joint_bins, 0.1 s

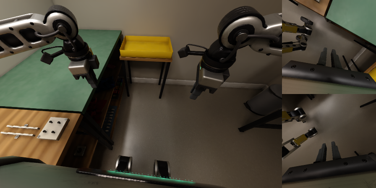R joints 98 48 -91 122 -83 91 0, 360 -160 152, 0 0 -100, 96 -27 0, 18. L joints 87 59 -81 119 -89 96 -15, 382 228 142, 0 0 -100, 97 25 0, 15. Torso joints 371. Base. Head 6 52. Camera 115 8 437, 61 6 -79, 10 -99 0

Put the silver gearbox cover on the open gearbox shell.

128 128 128 129 128 128 128 41 128 128 128 129 128 128 128 36 128 122 128 128 128 128
